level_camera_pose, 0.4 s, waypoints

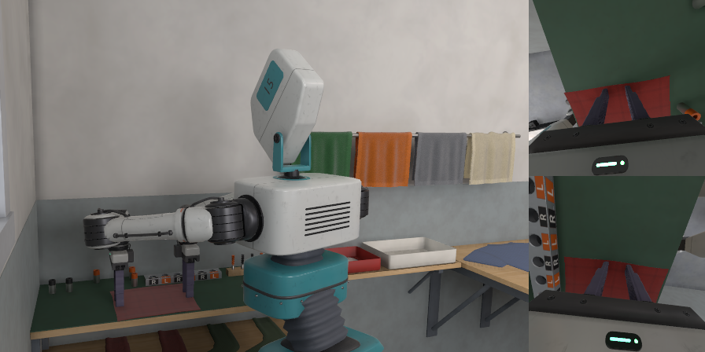R -241 591 1567, 0 100 0, 36 0 -93, 40. L -446 592 1483, 0 100 0, -36 0 93, 40. Base. Camera 609, 0 13 99, 100 -2 0
R440648642500600500536500407040 L388648621500600500464500593040 B500500500

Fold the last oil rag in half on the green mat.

R440649642500600500536500407040 L388649621
